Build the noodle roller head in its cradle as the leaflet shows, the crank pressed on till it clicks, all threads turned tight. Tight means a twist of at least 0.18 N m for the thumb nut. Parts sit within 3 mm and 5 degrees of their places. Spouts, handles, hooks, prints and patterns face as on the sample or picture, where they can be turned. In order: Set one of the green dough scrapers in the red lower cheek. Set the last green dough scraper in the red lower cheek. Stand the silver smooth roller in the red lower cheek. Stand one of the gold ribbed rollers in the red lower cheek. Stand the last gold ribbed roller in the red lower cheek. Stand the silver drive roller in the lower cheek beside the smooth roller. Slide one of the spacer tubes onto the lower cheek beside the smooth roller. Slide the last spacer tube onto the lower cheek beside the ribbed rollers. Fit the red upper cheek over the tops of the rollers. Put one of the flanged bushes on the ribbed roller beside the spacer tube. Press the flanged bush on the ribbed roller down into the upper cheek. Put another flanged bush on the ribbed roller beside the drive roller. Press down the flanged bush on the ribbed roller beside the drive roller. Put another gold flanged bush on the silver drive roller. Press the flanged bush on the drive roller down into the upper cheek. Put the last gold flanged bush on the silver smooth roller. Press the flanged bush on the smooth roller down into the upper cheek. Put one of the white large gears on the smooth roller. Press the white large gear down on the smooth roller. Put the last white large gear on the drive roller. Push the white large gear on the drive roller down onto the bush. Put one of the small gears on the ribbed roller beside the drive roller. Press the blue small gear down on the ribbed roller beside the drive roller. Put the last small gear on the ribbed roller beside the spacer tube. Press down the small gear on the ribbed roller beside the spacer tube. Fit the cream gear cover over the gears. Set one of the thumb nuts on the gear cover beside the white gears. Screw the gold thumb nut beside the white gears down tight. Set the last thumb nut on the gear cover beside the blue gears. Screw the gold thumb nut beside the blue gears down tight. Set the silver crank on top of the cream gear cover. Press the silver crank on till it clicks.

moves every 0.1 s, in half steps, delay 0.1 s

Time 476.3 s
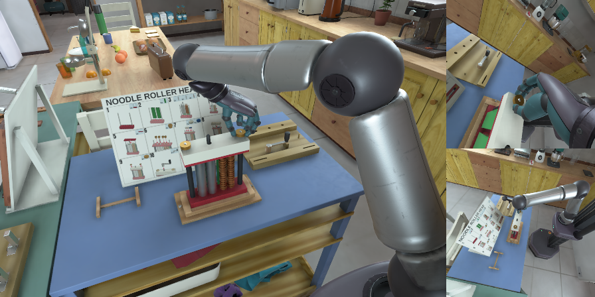C537 R507599400501600500599499511019t516530624i524564625m506565625r490541557l478541552e538532329

Rt500517494i499492497m500490496r499501499
Rt500520493i499491497m500489495r500501499
Rt501522492i498490497m499488495r500502499
Rt502527489i498488496m499486494
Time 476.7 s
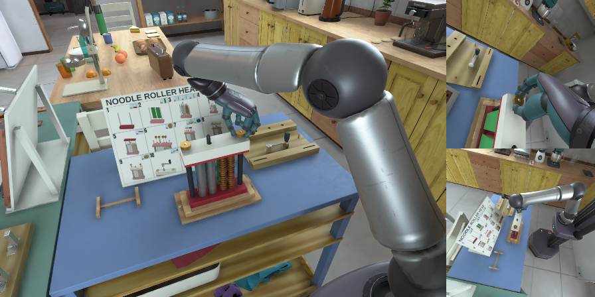C537 R508599400501600500600499501020t516530624i524564625m507565626r490542556l478542551e536534331

R503496498500498500500t501525491m499487495r500501500
R503496498500494500500t500511497i499495499m500495498r500499500
R503496498500484500500t500499500i500501500m501501500
R503496498498452501500t500497500i500503500m501503500
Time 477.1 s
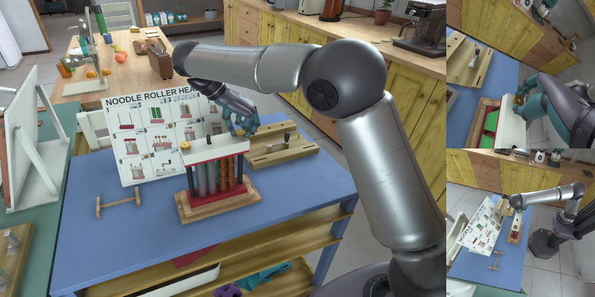C537 R507599400501600500600499501020t516530624i524564625m506565626r490543556l478542551e536533331

R503498498498412501500t500496500i500505500m500505500
R503498498498380501500t499493500i500508500m500507500r500499502l500499503
R502500496498364501500t499493500i500505500r500498506
R501498497498360501500t499496500m500502500r500499505l501498506
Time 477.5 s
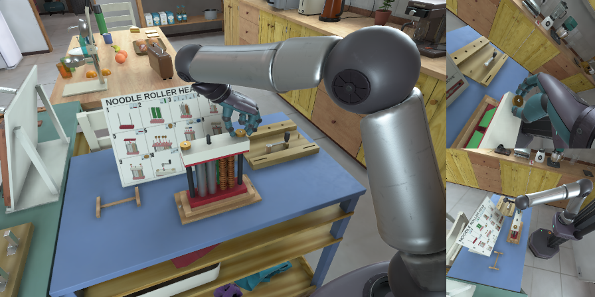C537 R508599400501600499592499539031t516524624i524570625m507570626r490542556l478542551e543528324

R501500497500358500500l500499503
R501498497501362502500r500500502l500500503
R501498497501366502500t500501500r500500502l500500502
R501498497501376502500r500500502
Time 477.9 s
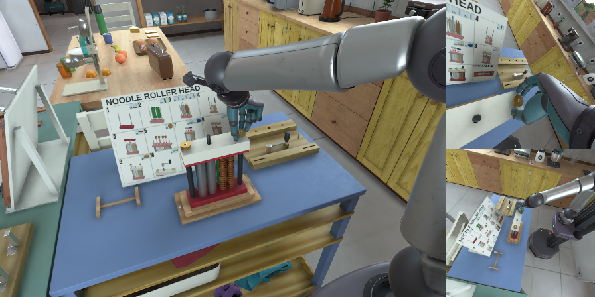C537 R508599400501600499536501593037t515520624i524572625m507573626r490541562l478540556e560520314

R501498497501388502500r500500502
R503498498502400503500r500500502l501500501e549496492
R502498499502408503500r500500502
R503498501501410502500e541502523
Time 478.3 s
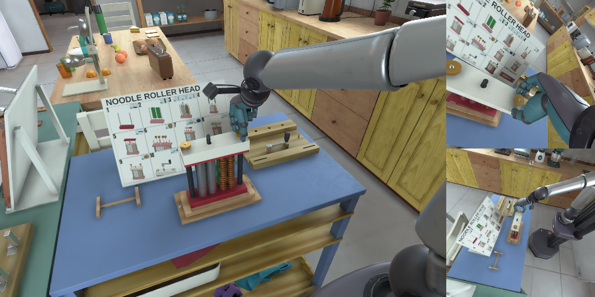C537 R507599399502600499471502596036t515521624i524572625m507572626r490541564l478540558e570518309

R503496501499408503500l500499501
R504496502499420503500m499501500
R503496501501448504500
R502496499502474503500m500501500
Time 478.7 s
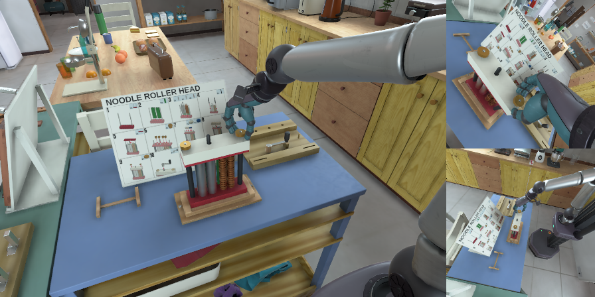C537 R508599400502600499429502570036t515521624i524572625m506572625r490541566l479539559e575518314

hold
R502498499
hold
Rt500505500i500496500m500495500
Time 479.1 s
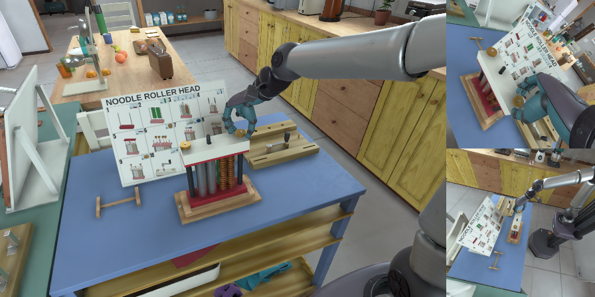C537 R508599400501600500421501562037t515521624i524572625m506573625r490541566l479539560e576518315

R503498498500506500500m500496500
R506498498500516500500t501511498i499495499m500494498r500500499l500500499
R505500497499538498500t500504500i500495500m500494500r500500501l501500500
R503500498500562500500t499498500
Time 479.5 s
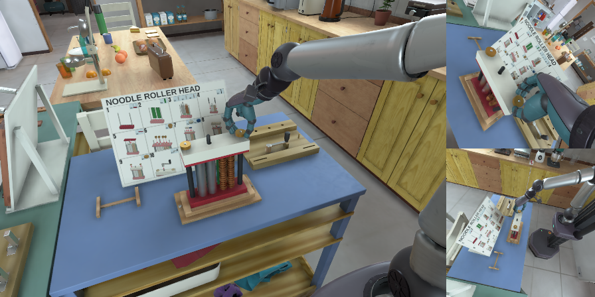C537 R508599400501600500423501564027t516527624i524568625m506568625r490541565l478539559e576518315

R501500497502578499500t499499500i500501500m500501500r500500501
R501500497502586499500t501512497i499496499m500495498r500500498l500500499e469498475
R502498499502590499500t502524492i498490497m499490495r500500497l500500497
R502496499503596501500t503528490i498487496m499486494r500500497e457502497
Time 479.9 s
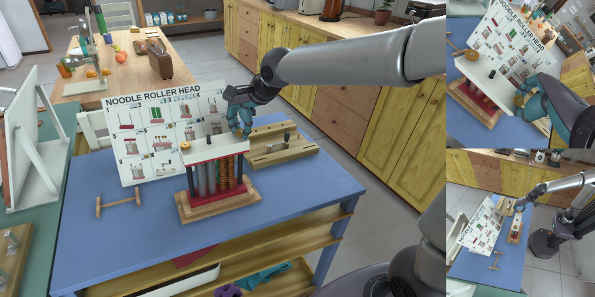C537 R508599400501600499453502588023t515529624i524566625m506567625r490541566l479539559e573518310

R503496501503608501500t502525490r500500497l501500497
R503496501504622499500t502526489i499486495m500485494r500500497
R504496502503632498500r500500497l501501498
R504496502503638498500t502526490r500500497l500500498
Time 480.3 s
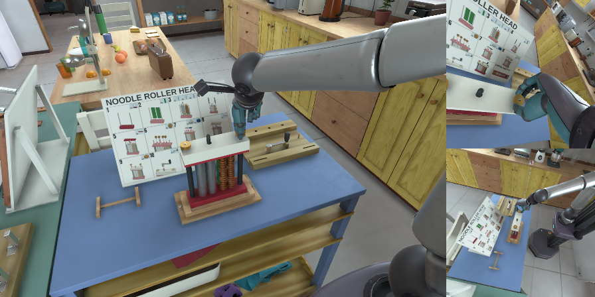C537 R508599399501600498510501599019t516532623i524565625m506566625r490540562l479539556e566519312

R504496499503640498500
R504496499502640499500t502527489i497488496r500501497l500500498
R504496499502640499500
R504496499500638500500
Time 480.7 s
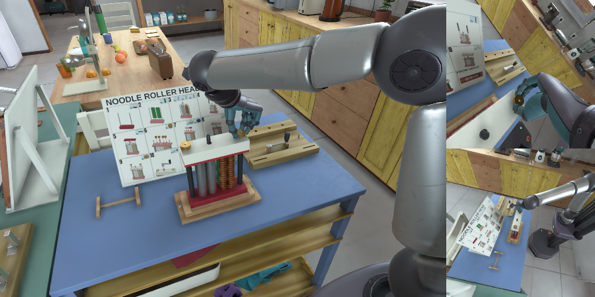C537 R507599400501600500578500563019t516531624i524564624m507565625r491540559l479539553e550524321

R505496497499604498500r499501499l500501499
R505496497499560498500
hold
Rr500501499l500501499
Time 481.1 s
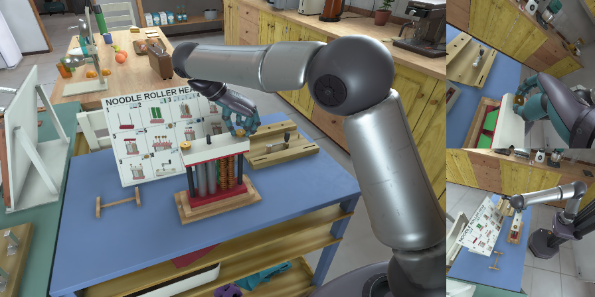C537 R507599400501600500600499505019t516531624i523564624m507565625r490542557l479540552e538533331

hold
hold
hold
R504496499499494503500t501524491i499489497m499488495
R504496499499480503500t500510497i499496499m500495498
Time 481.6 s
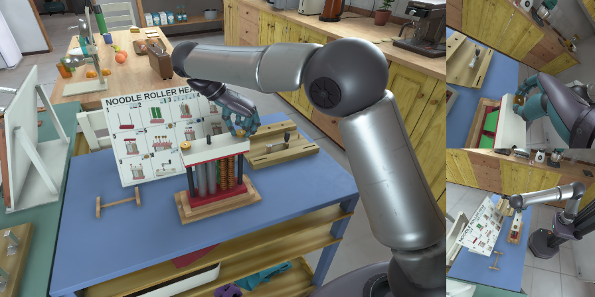C537 R507599400502600500600498502019t516531624i523564625m507566625r490542556l478541551e537533331

R506496498499444503500t500499500i500501500m500501500
R506498498498406501500t500497500i500503500m500503500
R505498497497376502500t500496500i500505500m500505500
R502498496498364501500t499493500i500506500m500506500r500500503l500500502
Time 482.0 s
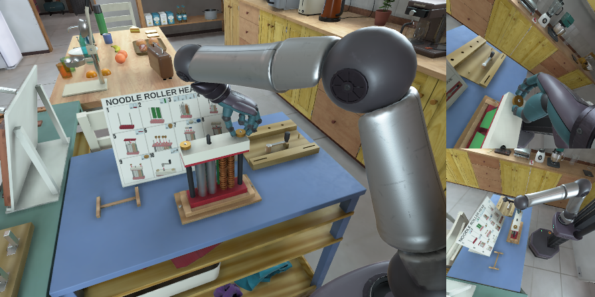C537 R508599400501600500594499534026t517527624i524566625m506568625r490542556l478541551e541529327

R501498497498358501500t498493500r500499504l500499503
R501500497498358501500t498496500r500497504l501498506
R501500497498362501500t499499500r500498505
R499500496499366503500i500501500r500499505l500500503
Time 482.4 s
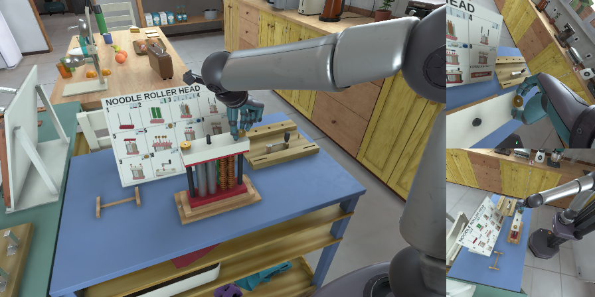C537 R508599400501600499542500591037t515520624i524571625m506573625r490540561l479539556e557521316

R499498496499378503500r500501503l500500502
R502496496502390503500r500500502l500500502e557492477
R502496499502400503500i500501501r500500502
R504496499502406503500e542500509
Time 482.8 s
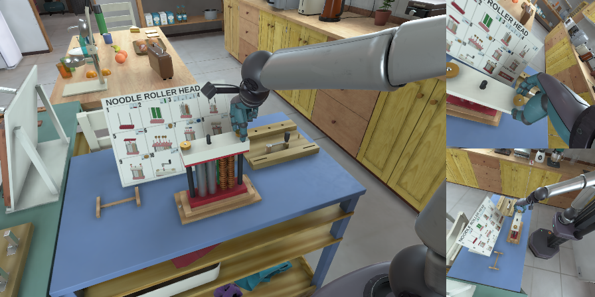C537 R508599399502600498475502597037t515520624i524572625m506573625r490540565l478539559e569518310

R503496501502408503500
R503498501501410502500e534504537
R501496502502428503500
hold
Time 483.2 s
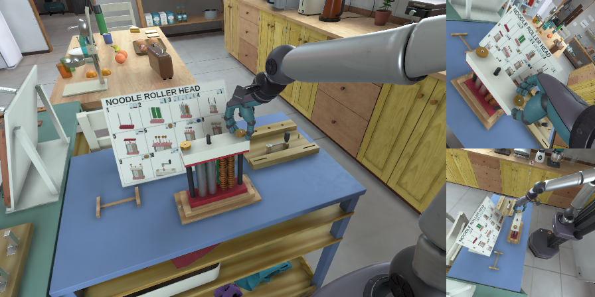C537 R508599400502600499430502572038t515520624i523573626m506573625r490540566l478539559e575518312

Ri500499500
hold
R503498498500498500500
hold
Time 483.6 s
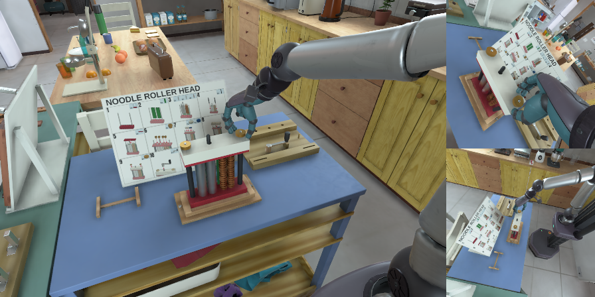C537 R508599400501600500422501562037t515520624i523572626m506573625r490540566l478539559e577518315

hold
hold
Rt500508501i500491500m500492501
R503498498500504500500t500511501i500488500m500489501
R504498499500516500500t500512500i500494500m500489500
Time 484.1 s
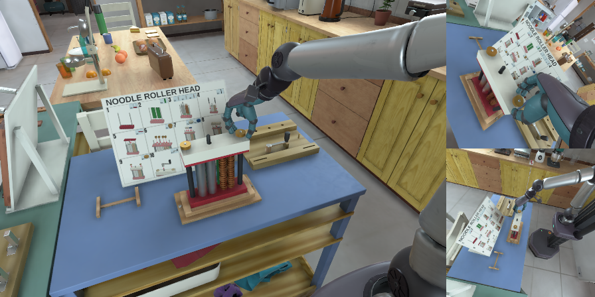C537 R508599400501600500422501562034t515522624i524570626m506571625r490540566l478539559e577518315

R503500498500534500500t500506499m500499499
R505500497500556500500t502515495i499490497m499491496r500500499l500500499
R503500498500574500500t503525490i498484494m499486493r500500497l501500497e474496467
R503500498500584500500t503525490i497483494m499485493
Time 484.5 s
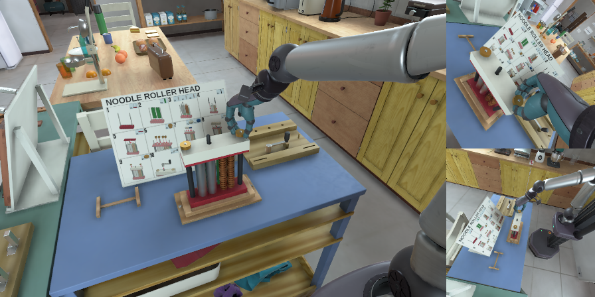C537 R508599400501600499432501574021t515530625i524565626m506566626r490540566l478539559e576518313

R502498499502590499500t503528488i496482493m499484493r500500497l501501497
R503498498502594499500t505535484i496478492m499481491r500500497
R504496499503596498500t505537482i496477491m500480491r500500497l500500498e460504512
R504496499503598498500r500500497l500500498
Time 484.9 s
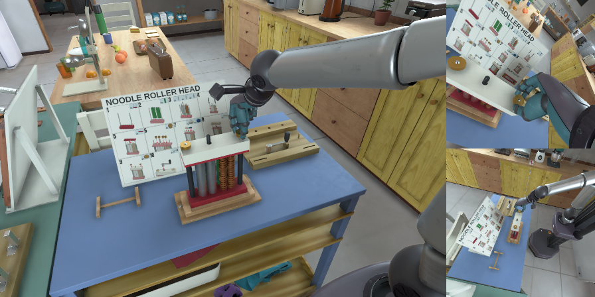C537 R508599400501600499475502597018t515531624i524564625m504564625r490540562l479540555e571518310

R504496499503598498500t504535484m501482492r500500497l500500498
R504498499503598501500t503533485i497479492m500483492l500501498
R504498499503598501500t502531487i497481493m500484493r500501498l500501498
R504498499502598499500t502529488m500486493
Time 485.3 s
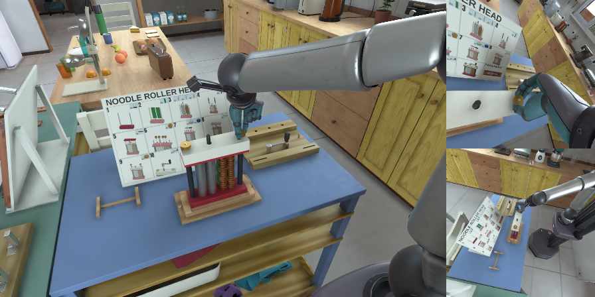C537 R508599400501600499530500595018t516531624i524564626m505563625r490540558l479540553e563519314

R504498499502598499500t502527489i497483494m500487494l500501499
R506498498500598500500t502525490i497484494r499501499
R506498498500598500500i497485495m500488495
R505498497499576498500t503525491r500501499
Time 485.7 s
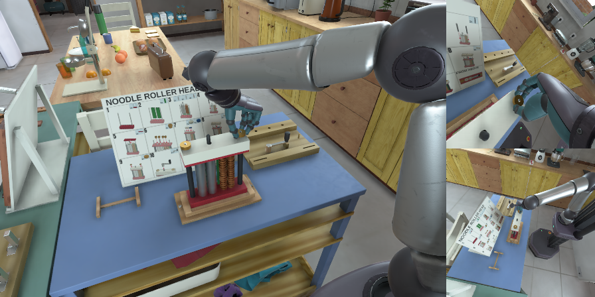C537 R508599400501600500576499565018t514530624i525563625m505563625r490541557l478542551e551524322

R505498497499546498500t504527490i497485495r500502499
hold
hold
Rt508526490i496487495
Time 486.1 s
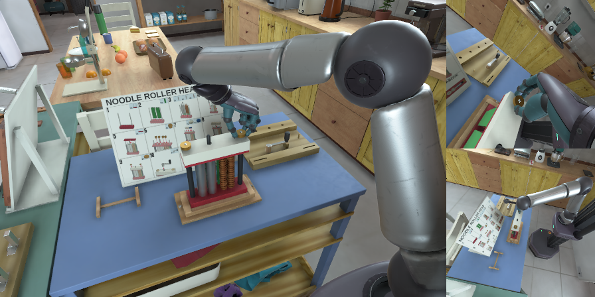C537 R508599400501600500593499536018t511529624i525561625m505564625r490543556l478542551e545528327

hold
Rt509526491
R503498498498498501500t506517495i498491497m500492497
R503498498498492501500t501504499i500497499m500498499
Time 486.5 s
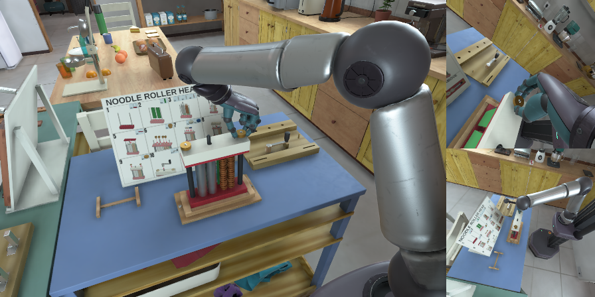C537 R508599400502600500594499535019t511529624i524562625m505563625r490543556l478542551e544528327

R503498498498476501500t499499500i501501500m500502500
R503496498499442503500t499497500i500503500m500504500
R503496498499408503500t500495500i500507500m500507500r500499501l500500501
R503496498499386503500t502492500i499509500m500507500r500498504l501498503
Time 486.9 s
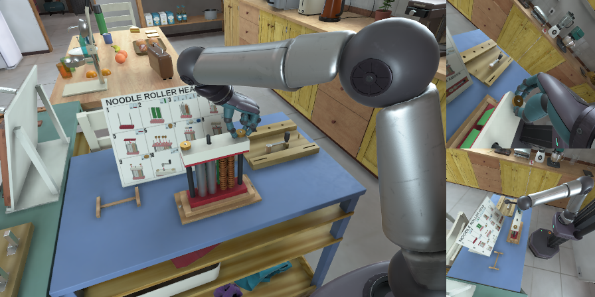C537 R508599400501600500589499546024t511527624i525565626m505566625r490543556l478542551e547526325

R502498499498378501500t503495500i499507500m501505500r500499503l500499503
R501500497498376501500i499503500r500499506l500498505
R501498497500376500500t502501500l500499503
R501498497501382502500r500500504l500500503
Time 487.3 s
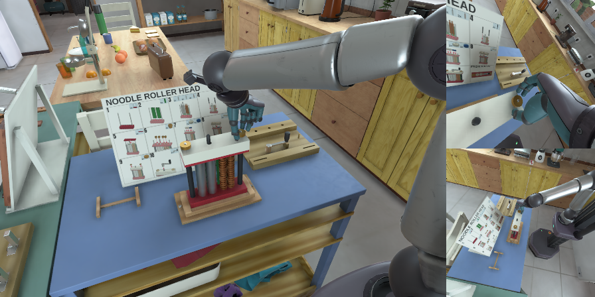C537 R508599400501600499542501591038t514520624i524573626m506573625r490541560l478540555e560520316

R501496497501388502500r500500502l501500502
R502496499501396502500r500500502
R502496499502404503500e539498494
R503496501502408503500r500499501l500500501
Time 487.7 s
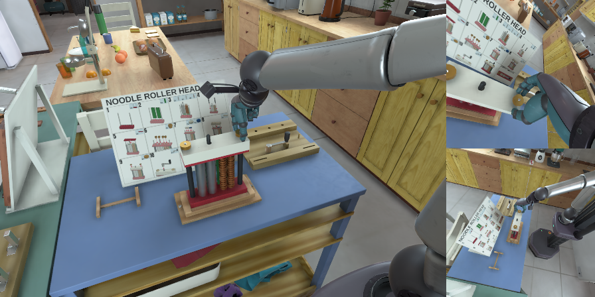C537 R508599400502600498478502598037t515521624i524573626m506573625r490541565l479540558e570518310

R504496502501412504500e534502523
R501494502501412504500
R501496502501420504500
R500496500501444504500
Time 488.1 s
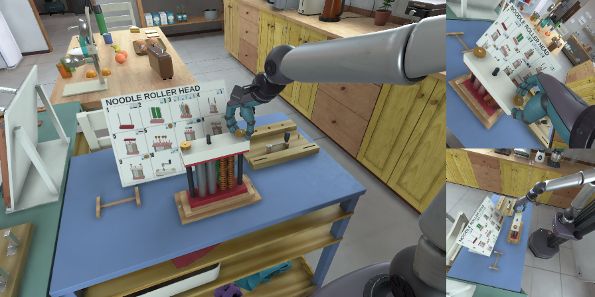C537 R508599400502600499433502574037t515521624i524573626m506573625r490540566l478540559e575518313

R502498499501470502500
hold
hold
hold
